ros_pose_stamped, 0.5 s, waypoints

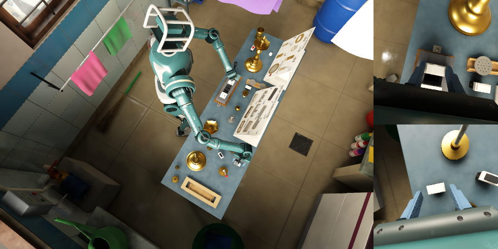R 356 -657 824, -17 -22 -96, -79 61 0, 61. L 499 24 822, 33 38 -86, 76 -65 0, 44. Base. Camera 54 -836 2437, 0 31 -95, 98 -18 -6
right_pose: {position: {x: 0.3560, y: -0.6571, z: 0.8235}, orientation: {x: 0.437, y: -0.888, z: 0.060, w: 0.127}}
right_gripper: {position: 0.0609}
left_pose: {position: {x: 0.4992, y: 0.0237, z: 0.8217}, orientation: {x: -0.878, y: -0.403, z: -0.237, w: 0.107}}
left_gripper: {position: 0.0440}
base: {forward: 0.0000, left: 0.0000, turn_left: 0.000}

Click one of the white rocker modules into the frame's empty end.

right_pose: {position: {x: 0.3549, y: -0.6595, z: 0.7979}, orientation: {x: 0.435, y: -0.890, z: 0.060, w: 0.127}}
left_pose: {position: {x: 0.4990, y: 0.0235, z: 0.8226}, orientation: {x: -0.878, y: -0.403, z: -0.237, w: 0.107}}
left_gripper: {position: 0.0380}
base: {forward: 0.0001, left: 0.0002, turn_left: 0.000}
